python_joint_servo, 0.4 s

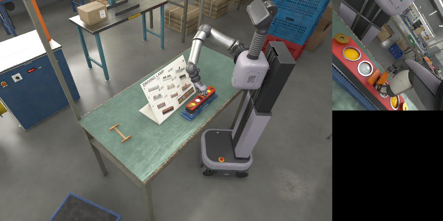R joints 114 24 57 111 -32 -53 -89, 322 50 907, 0 1 -100, -78 63 1, 23, tips 16 15 105, 15 63 105, 5 38 53, -8 36 47. Torso joints 746. Base. Camera 519 1135 1915, 2 -68 -74, -100 -5 1
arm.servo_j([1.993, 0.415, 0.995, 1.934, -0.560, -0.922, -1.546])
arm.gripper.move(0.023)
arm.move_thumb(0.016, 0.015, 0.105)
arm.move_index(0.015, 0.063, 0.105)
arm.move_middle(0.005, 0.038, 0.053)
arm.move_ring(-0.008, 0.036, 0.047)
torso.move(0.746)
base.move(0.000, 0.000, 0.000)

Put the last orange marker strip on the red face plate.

arm.servo_j([1.968, 0.417, 0.977, 1.922, -0.565, -0.906, -1.554])
arm.gripper.move(0.007)
arm.move_thumb(0.017, 0.042, 0.096)
arm.move_index(0.016, 0.037, 0.096)
arm.move_middle(0.005, 0.037, 0.053)
